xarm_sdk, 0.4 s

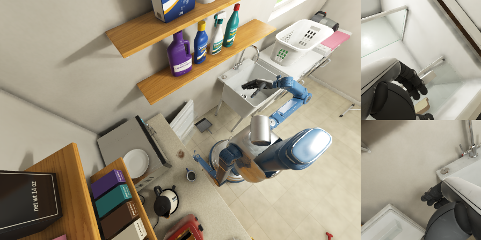R 405 -265 1103, 23 83 -51, 89 -39 -24, 136, tips 21 -16 175, 30 149 177, 6 149 178, -18 150 173, -40 147 146. L 430 599 155, 36 58 -73, -36 -64 -68, 43, tips 21 -34 177, 34 -98 178, 8 -98 178, -14 -57 94, -30 -55 85. Camera 96 606 2054, 42 -18 -89, -56 -82 -10
right.set_servo_cartesian([404.9, -264.9, 1102.9, -154.2, -55.8, 44.5])
right.set_gripper_position(850)
right.move_thumb(21.3, -15.6, 175.2)
right.move_index(29.9, 148.5, 177.0)
right.move_middle(5.6, 149.2, 177.9)
right.move_ring(-17.8, 149.8, 172.7)
right.move_little(-39.9, 147.1, 145.8)
left.set_servo_cartesian([429.8, 599.3, 155.3, -136.9, -1.0, -30.5])
left.set_gripper_position(268)
left.move_thumb(21.5, -34.2, 176.9)
left.move_index(33.9, -98.4, 178.2)
left.move_middle(8.4, -98.5, 178.1)
left.move_ring(-13.9, -56.9, 94.2)
left.move_little(-29.9, -55.2, 84.9)

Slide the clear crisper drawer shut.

right.set_servo_cartesian([404.9, -264.8, 1102.9, -154.3, -55.9, 44.6])
right.move_thumb(21.2, -15.5, 175.3)
right.move_index(29.9, 148.4, 177.0)
right.move_middle(5.6, 149.1, 178.0)
right.move_ring(-17.8, 149.7, 172.7)
right.move_little(-39.9, 147.0, 145.9)
left.set_servo_cartesian([429.2, 606.7, 155.1, -136.4, -1.5, -28.5])
left.set_gripper_position(276)
left.move_thumb(21.6, -34.3, 176.9)
left.move_middle(8.7, -101.9, 178.2)
left.move_ring(-14.0, -57.3, 93.4)
left.move_little(-29.5, -55.1, 85.0)
